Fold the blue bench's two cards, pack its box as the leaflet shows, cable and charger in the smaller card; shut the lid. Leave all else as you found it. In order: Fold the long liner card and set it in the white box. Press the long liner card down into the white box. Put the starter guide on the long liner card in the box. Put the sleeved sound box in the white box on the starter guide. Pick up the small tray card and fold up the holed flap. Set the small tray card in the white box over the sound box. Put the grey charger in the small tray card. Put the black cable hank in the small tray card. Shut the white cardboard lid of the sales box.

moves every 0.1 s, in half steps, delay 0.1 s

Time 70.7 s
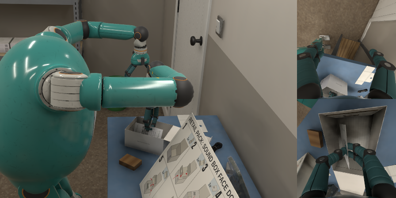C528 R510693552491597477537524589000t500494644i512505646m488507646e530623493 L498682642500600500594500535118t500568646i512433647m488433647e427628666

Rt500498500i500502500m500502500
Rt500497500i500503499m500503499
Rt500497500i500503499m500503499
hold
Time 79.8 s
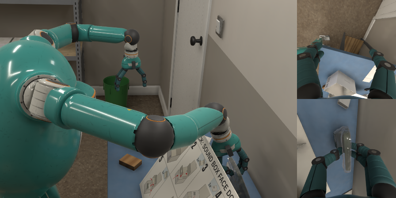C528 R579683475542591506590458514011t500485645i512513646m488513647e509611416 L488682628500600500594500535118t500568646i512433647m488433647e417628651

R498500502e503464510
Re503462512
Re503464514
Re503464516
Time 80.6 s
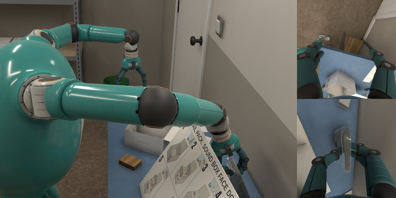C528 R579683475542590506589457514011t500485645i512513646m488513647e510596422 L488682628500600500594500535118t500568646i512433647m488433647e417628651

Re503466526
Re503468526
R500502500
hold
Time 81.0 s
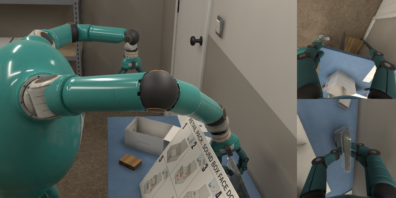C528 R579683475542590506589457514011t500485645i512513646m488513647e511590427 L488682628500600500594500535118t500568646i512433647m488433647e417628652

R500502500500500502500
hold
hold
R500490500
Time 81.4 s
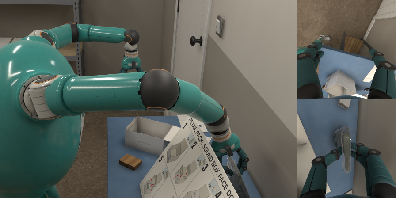C528 R579683475542591506590458514011t500485645i512513646m488513647e511590427 L488682628500600500594500535118t500568646i512433647m488433647e417628652

R500474500
R500450504
R497436512e486468499
R488438539500508506500e499470524
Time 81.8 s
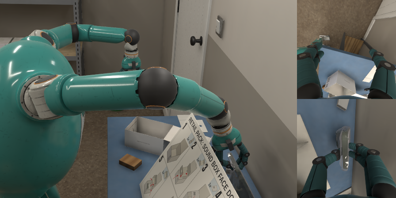C528 R579674476541591506590458513005t500488644i512511646m488510646e509586425 L488682628500600500594500535118t500568646i512433647m488433647e417628652

R482448565499516514500e513474551
R479460581499520520500e522480571
R479460587499522520500
R475460588499522520500
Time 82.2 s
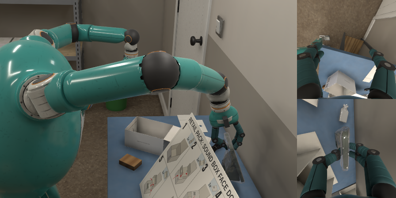C528 R575665492530595501595470501005t500488644i512511646m488510646e512581439 L488682629500600500594500535118t500568646i512433647m488433647e417628651

R475460586501520520500
R471464584501520520500
R464470578501520518500
R454476569501520518500
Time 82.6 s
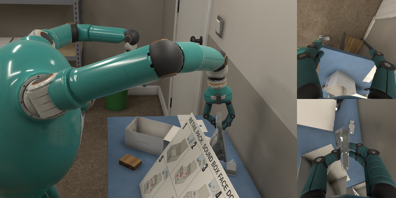C528 R568657510516599498598484485005t500488644i512511646m488510646e515580454 L488682629500600500594500535118t500568646i512433647m488433647e417628651

R443482563503520518500e499490546
R435488556505520518500e496488532
R427492550507522518500e495488518
R418498543509522520500e494488508
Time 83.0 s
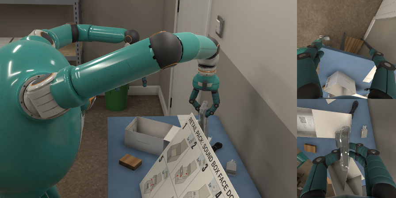C528 R554654523503600500595497470005t500488644i512511646m488510646e514578461 L488682629500600500594500535118t500568646i512433647m488433647e417628651

R414500541509520520500
R412500541507520518500
R412504541507520518500
R412502541509520520500
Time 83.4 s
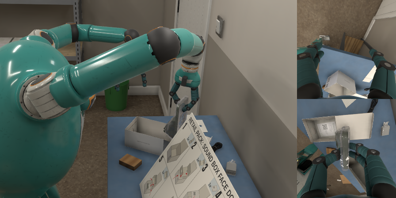C528 R535655532491599507589511456006t500488644i512511646m488510646e513576462 L488682628500600500594500535118t500568646i512433647m488433647e417628651

R414500539509520520500
R412502539507522520500
R418502539507520518500e497494512
R447500525505512512500e496494508
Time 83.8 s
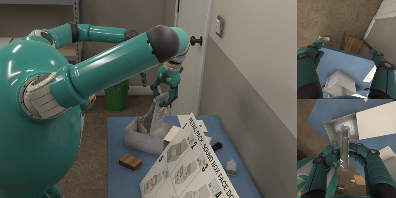C528 R516656541479597515579525444006t500488644i512511646m488510646e512574464 L488682628500600500594500535118t500568646i512433647m488433647e417628651

Re498496502
hold
R502500498
B500500501
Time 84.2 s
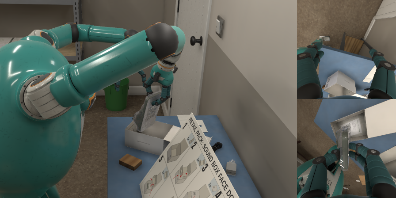C528 R514656542478596516577527443006t500488644i512511646m488510646e512574465 L488682628500600500594500535118t500568646i512433647m488433647e417628652

B501495509
B503488524
B504479540
B506474551
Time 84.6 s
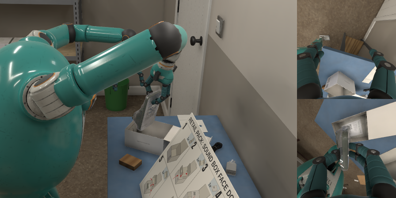C528 R514656545477596514581527448006t500488644i512511646m488510646e518574467 L483682630500600500591500541118t500568646i512433647m488433647e411628647

B506472555
B506473553
B505477545
B503484530
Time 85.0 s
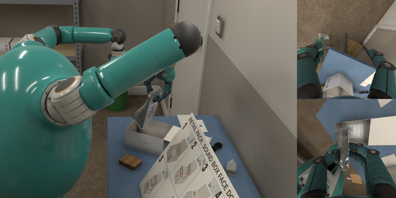C528 R515656550475596511588527461006t500488644i512511646m488510646e530574474 L471682629500600500584500555118t500568646i512433647m488433647e396628636

B501493514
hold
hold
hold
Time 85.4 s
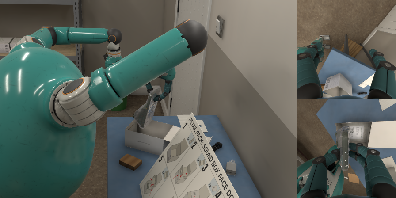C528 R515656552475596510589527463006t500488644i512511646m488510646e532574475 L469682629500600500582500557118t500568646i512433647m488433647e394628634

hold
hold
hold
hold
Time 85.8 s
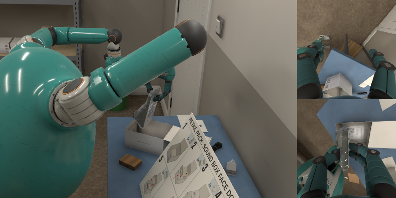C528 R515656551475596510589527463006t500488644i512511646m488510646e532574475 L469682629500600500582500557118t500568646i512433647m488433647e394628634

R506510499506496501500
R511520496510494502500
R507530497507496503500
R498536500506498503500
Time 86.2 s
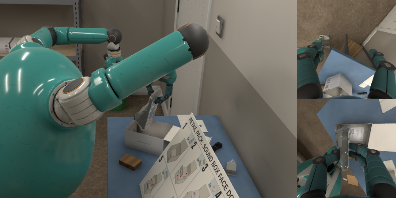C528 R516660551473595514589530467006t500488644i512511646m488510646e534577473 L469682628500600500582500557118t500568646i512433647m488433647e394628634

R500544500506500511500m500485493
R504548499508500520500
R511550498513500529500
R513548496514500533500
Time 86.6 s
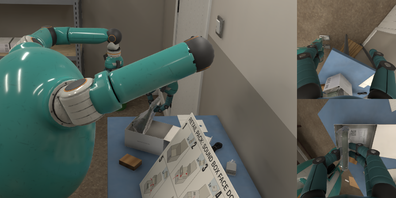C528 R516670551461590519585543470006t500488644i512511646m488510646e539588471 L469682629500600500582500557118t500568646i512433647m488433647e394628634

R515546495514500535500
R515542495514500533500
R513540494514500531500e514574480
R511536494513500529500
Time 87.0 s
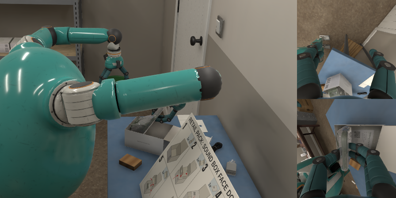C528 R519680550441576528572565475006t500488644i512511646m488510646e544606466 L469682629500600500582500557118t500568646i512433647m488433647e394628634

R509530498510500522500
R504526499505500515500
R502520498504502511500
R500520498504502509500t500515492i500488495m500489495
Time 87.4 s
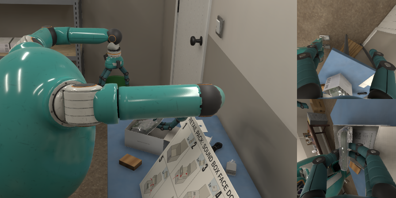C528 R520685550432566532563575479006t500488644i512511645m488510645e545616465 L469682629500600500582500557118t500568646i512433647m488433647e394628634

R502512498500500500500t500505498i500496499m500496499
R502502498496498491500t500499500i500501500m500501500
R502496498494500487500t500498500i500502500m500502500
R502496498494500487500t500497500i500503500m500503500
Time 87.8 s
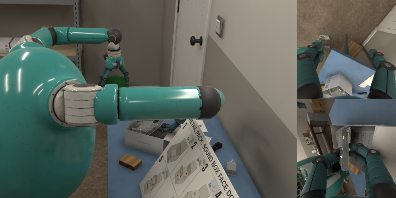C528 R520687549435569530566572477010t500486644i512513646m488512646e545615465 L469682629500600500582500557118t500568646i512433647m488433647e394628634

R502496498495500485500t500496500i500504500m500504500
R502496498495500485500t500491500i500510500m500511500
R502496498495500485500t500491501i500509500
R502496498492500486500i500507500
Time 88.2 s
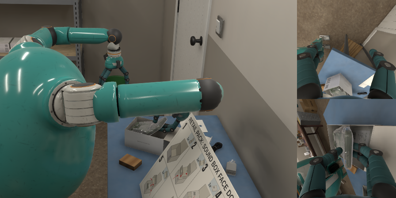C528 R521686549443577527573563475026t500478645i512521646m488521646e544609466 L469682629500600500582500557118t500568646i512433647m488433647e394628634

R502496498492500486500i500505500
R503498496495500485500m500502500
R502496498495500485500t500499500i500501500
R505496497493500484500i500499500
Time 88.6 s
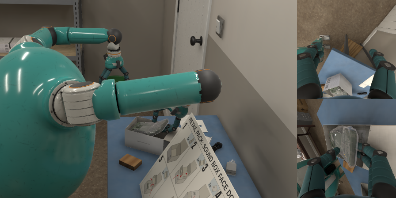C528 R522686548451584524579554472033t500475645i512526646m488525646e544604468 L469682629500600500582500557118t500568646i512433647m488433647e394628634

R509496498491500482500e491460517
R513496494492500478500
R518494493490500478500
R522490490492500480500i500498500
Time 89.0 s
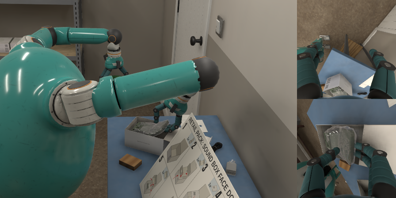C528 R525685547464592518586540469034t500475645i512526647m488525646e541595471 L469682629500600500582500557118t500568646i512433647m488433647e394628634

R527490489494500487500
R529490489i500499500
R518492493
hold
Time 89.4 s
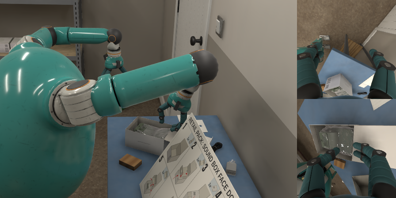C528 R530683545470594516588534468033t500475645i512524646m488525646e541593470 L469682629500600500582500557118t500568646i512433647m488433647e394628634

R500500500
R500500500
R496502501498500498500
R476506510494500487500
R456510518489500473500
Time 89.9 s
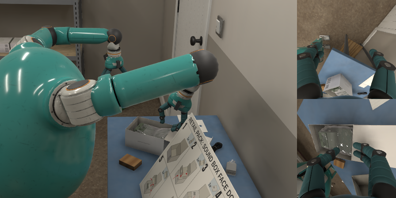C528 R529683545473595514590530467033t500475645i512524646m488525646e540591473 L469682628500600500582500557118t500568646i512433647m488433647e394628634

R450514519488500469500
R456516516489500471500e453454575
R474520509491500482500e465474556
R489520504496500491500
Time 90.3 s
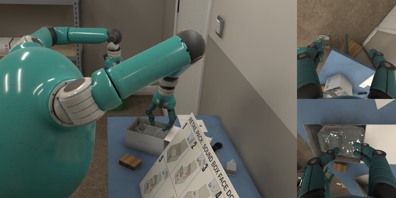C528 R520686549492600506593509466033t500475645i512524646m488525646e531582487 L469682629500600500582500557118t500568646i512433647m488433647e394628634

R496524499497500493500
R496524499
R495522503499500496500
R495522503497500493500
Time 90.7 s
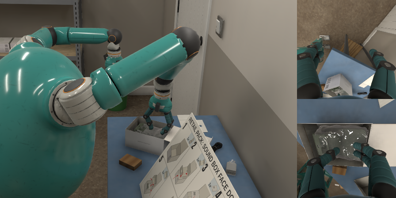C528 R520692549496600504594505466033t500475645i512524646m488525646e530584491 L469682629500600500582500557118t500568646i512433647m488433647e394628634

R493518503
R489518502499500496500
R489524504497500495500
R487522504t500496502
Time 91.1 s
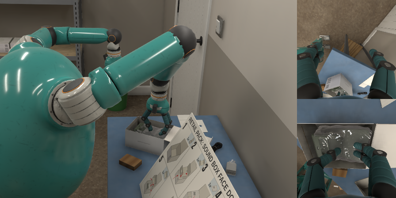C528 R518693550500600504594502466030t500479643i512527647m488525646e527583495 L469682628500600500582500557118t500568646i512433647m488433647e394628634

R492496500496500497500t500498502i500495499m500498500
R500452502t500505499i500492498m500495499
R506418501t500499500i500499500m500500501
R503426496t500497501i500502501e493458472
